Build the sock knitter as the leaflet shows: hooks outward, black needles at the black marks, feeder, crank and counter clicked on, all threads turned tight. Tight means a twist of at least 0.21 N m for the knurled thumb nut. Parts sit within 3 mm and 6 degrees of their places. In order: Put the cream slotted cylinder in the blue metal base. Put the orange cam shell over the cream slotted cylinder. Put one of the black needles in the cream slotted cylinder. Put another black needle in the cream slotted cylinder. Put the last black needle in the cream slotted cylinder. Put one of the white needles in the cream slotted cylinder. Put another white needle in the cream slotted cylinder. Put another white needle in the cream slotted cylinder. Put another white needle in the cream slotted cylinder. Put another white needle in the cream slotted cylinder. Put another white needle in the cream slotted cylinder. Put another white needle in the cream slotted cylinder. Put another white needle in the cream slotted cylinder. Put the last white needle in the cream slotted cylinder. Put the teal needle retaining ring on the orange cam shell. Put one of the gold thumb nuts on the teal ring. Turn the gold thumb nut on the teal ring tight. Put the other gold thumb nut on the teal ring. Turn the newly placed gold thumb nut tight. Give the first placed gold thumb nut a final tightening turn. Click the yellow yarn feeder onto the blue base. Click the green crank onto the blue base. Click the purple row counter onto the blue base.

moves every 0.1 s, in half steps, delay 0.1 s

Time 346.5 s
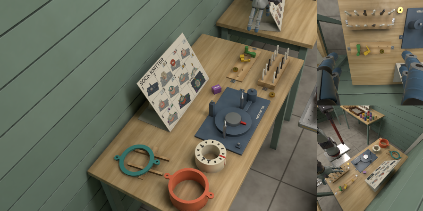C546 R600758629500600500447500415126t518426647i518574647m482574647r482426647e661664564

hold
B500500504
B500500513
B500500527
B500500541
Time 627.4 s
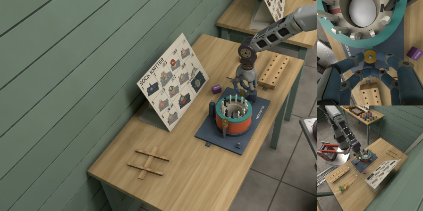C546 R573800552500600501425499567022t517482646i518519646m482505642r482496641e637678515

hold
Rt501500499m500500499r500500499
Rt500499500i500501500m500501500r500499500
Rt500495500i500504500m500506501r500494501
Rt501493500i500506500m500512503r500487503
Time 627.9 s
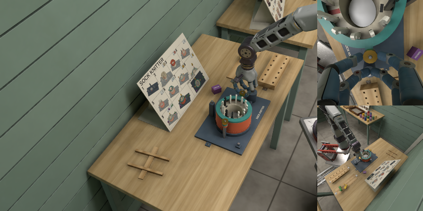C546 R573800552500600501426499567027t517479646i518522647m482508642r482493642e637678515

Rm500514503r500485503
Rt501499500i500501500m500511503r500488503
R500490500m500507502r500492502
R500476500i500498500m500504501
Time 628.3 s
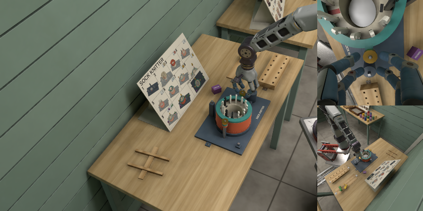C546 R574800552500600501426499567038t518473646i518527647m482522646r482478645e637678515

R500466500
R500464500
R500472500
hold
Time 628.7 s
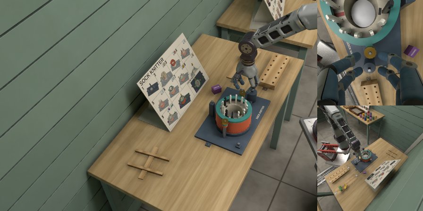C546 R574794552499600501426499567035t518474646i518525647m482524646r482476646e641677513

hold
hold
R503504523t500501500i500498500m500499500r500501500
R508508550504496499500t500502500i500495499m500496499r500504499
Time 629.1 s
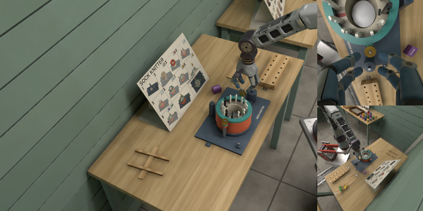C546 R574793552500600501426499567035t518474646i518525647m482524646r482476646e641677513

R513514583514488499500t500512496i500481494m500482494r500518494
R518520602526480498500t500502500i500499500m500499500r500501500
R520524615535474493500t500507499i500491498m500491498r500509498
R520526618543468490500t500495502i500509503m500509503r500491503
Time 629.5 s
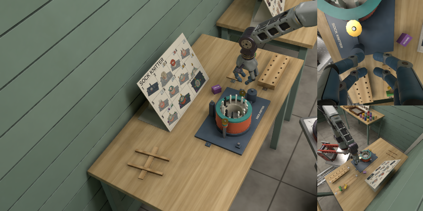C546 R576796570500599512420493559019t518481645i518515644m482516644r482484644e639678517

R519528621546466488500
R519528621547466486500
R517528615545468483500
R517528608542470483500
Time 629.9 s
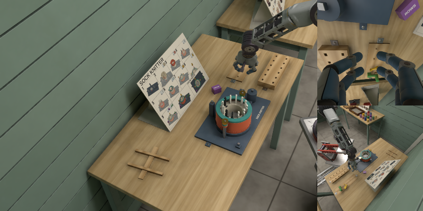C546 R580801596502591542408486536029t518477646i518522646m482522646r482478646e634681524

R516530606541472481500
R514532605543472480500
R513536606540476480500
R514538607535480481500
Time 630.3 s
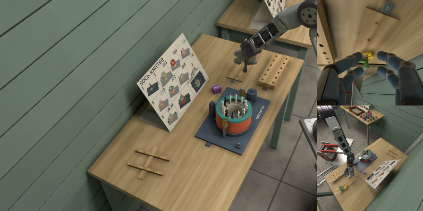C546 R584807618503576565401492514030t518477646i518522647m482523646r482477646e627686534

R513538596526486485500
R509534574517492492500
R506524544508496497500
R502512519
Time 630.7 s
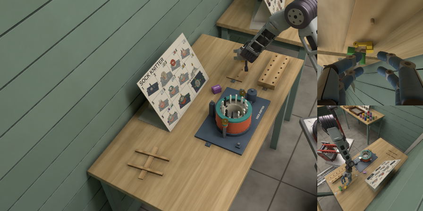C546 R586814636504565576400499506030t518477646i518522647m482523646r482477646e621695547

hold
hold
hold
R502514516
R501526532500502500500
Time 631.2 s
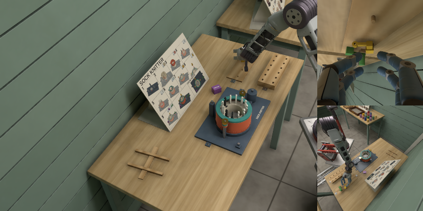C546 R586815637503564577400499505030t518477646i518522647m482523646r482477646e620697549

R504532538
R501524532
R502522529
R501520524
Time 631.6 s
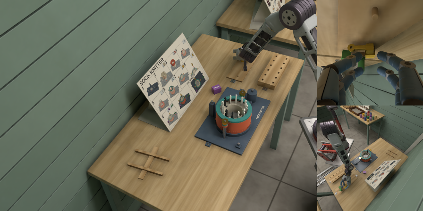C546 R587821644504564577400499506030t518477646i518522647m482523646r482477646e618701555

R501512514
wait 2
Rt500501500i500498500m500499500r500501500
Rt500504500i500495500m500496500r500504500
hold
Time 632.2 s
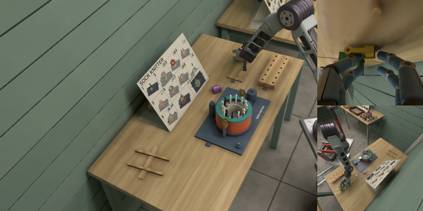C546 R587823646504564577400499506029t518477646i518522647m482523646r482477646e617704558

Rt500504500i500495500m500496500r500504500
Rt500504500i500495500m500496500r500504500
Rt500504500i500495500m500496500r500504500
Rt500499500i500500499m500496500r500504500
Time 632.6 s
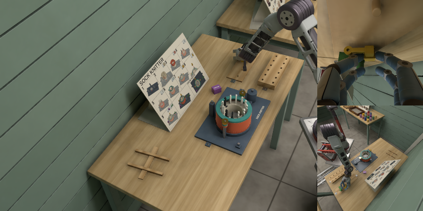C546 R587823646504564577400499506020t518482646i518517647m482518646r482482646e617704558

Ri500500499m500496500r500504500
Rm500496500r500504500
Rm500496500r500504500
Rm500496500r500504500
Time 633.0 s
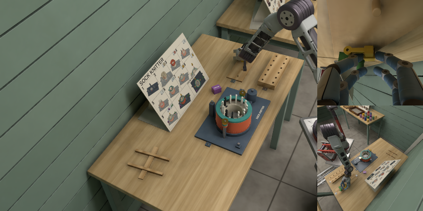C546 R587823646504564577400499506021t518480646i518518646m482514646r482486646e617704558

Rm500496500r500504500
Rm500496500r500504500
Rm500496500r500504500
Rm500496500r500504500
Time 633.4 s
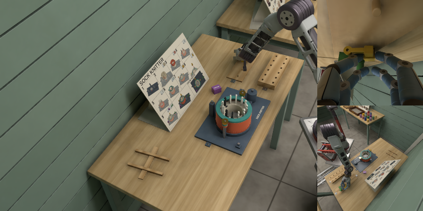C546 R587823646504564577400499506021t518480646i518518646m482509646r482491646e617704558

Rm500498500r500502500
Rt500513495i500481492m500483491r500517491
Rt501526488i500464480m500467477r500533477
R500496500t501534480i500455468m500458464r500542464
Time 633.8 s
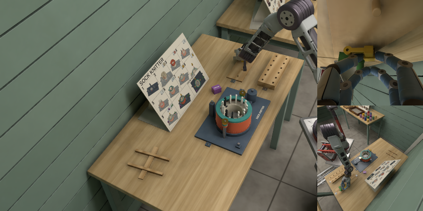C546 R587823646504564577400499506019t518481646i518516646m482506646r482494646e617704558

R498482497t500533481i500457470m500459466r500541466
R493468488497500500500i500457470
R478462459494502502500r500540467
R465462431488502507500
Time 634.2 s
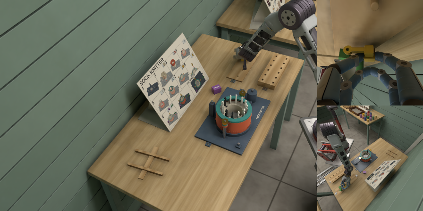C546 R586820645504565576400500506015t518484645i518515645m482505645r482496644e618702556

R456466413476504511500
R458468412465506517500
R457474417462506519500
R463476428462506519500
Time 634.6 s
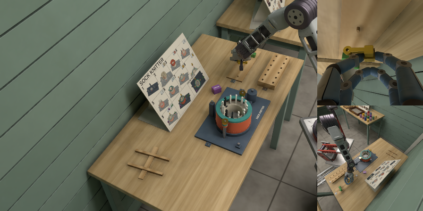C546 R578813629501575566401494509015t518484645i518515645m482505644r482496644e621694545

R464482437462506516500
R467482437462508516500
R465482434459508516500
R463480428455508517500
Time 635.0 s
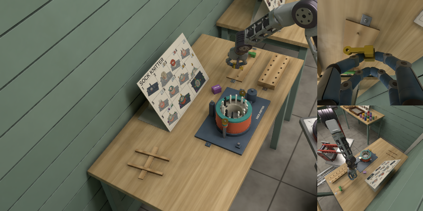C546 R571809615494589545403485516015t518484645i518515645m482505644r482496644e625689538

R456480423452508516500
R452480411446510518500
R446478400439512519500
R443476392435514520500
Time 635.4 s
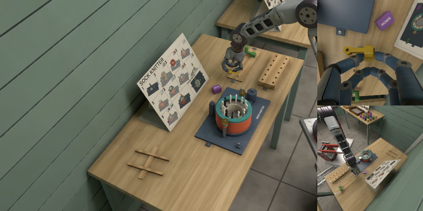C546 R563805598485598516406481528015t518484645i518515645m482505644r482496644e626687536

R441478389433514518500
R442480391432514517500
R442482391431512512500
R443484392440510511500
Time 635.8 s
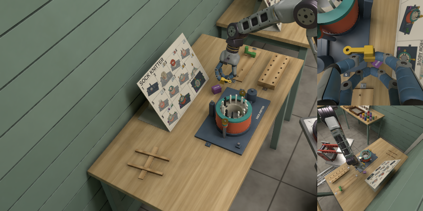C546 R549800572472591470412488546015t518484645i518515645m482505644r482496644e623690538

R443488392453508508500
R453494405468506504500
R464502430481502502500
R480504457491500502500
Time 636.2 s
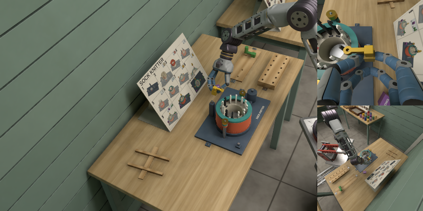C546 R540798553467579448415498552015t518484645i518515645m482505644r482496644e619691537

R491502482
hold
hold
hold
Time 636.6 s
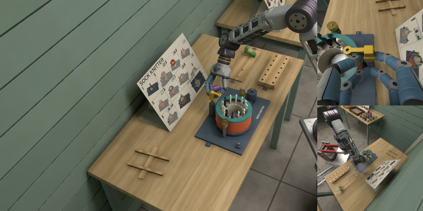C546 R537798547466577445415500552015t518484645i518515645m482505644r482496644e617692536

R500504500498500501500
R498508501
R497512500498502501500
R497512500497502502500
R499512498
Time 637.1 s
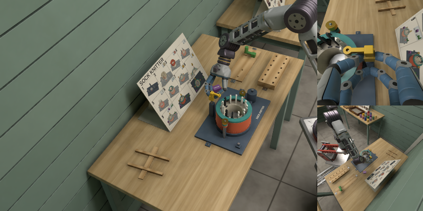C546 R537799547466576445415500553015t518484645i518515645m482505644r482496644e616692537

R500514500
R502514499
R500514500
R500512500
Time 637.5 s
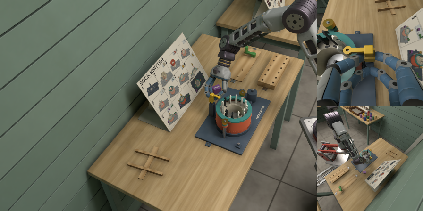C546 R537802547465575444415500553015t518484645i518515645m482505644r482496644e615693538

R498512501
R500516500
R497514500
R498514501
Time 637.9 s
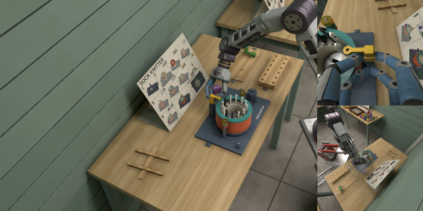C546 R537804547465575444415500553015t518484645i518515645m482505644r482496644e614694539

R498512501
R500516500
R499520498
hold
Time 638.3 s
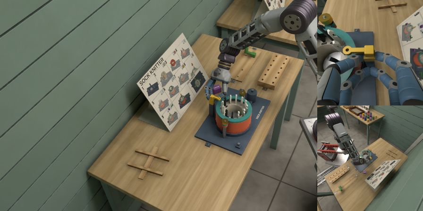C546 R537806547464574443415499553015t518484645i518515645m482505644r482496644e614695540

R497510500
R497508500
hold
hold
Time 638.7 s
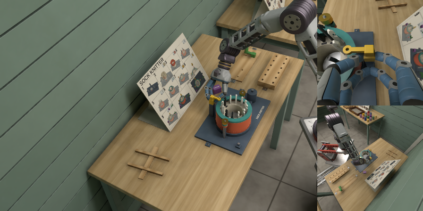C546 R537806547464574443415499553015t518484645i518515645m482505644r482496644e614695540

R497506500
R497504500
R497500500
R497498500
hold
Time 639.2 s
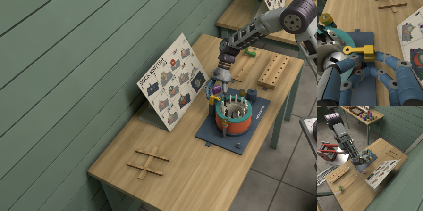C546 R537806547465575444415500553015t518484645i518515645m482505644r482496644e614695540

hold
Rt500494500i500494496
Rt500491500i500509499
Rt500490499i500508498
Rt500493500i500510499
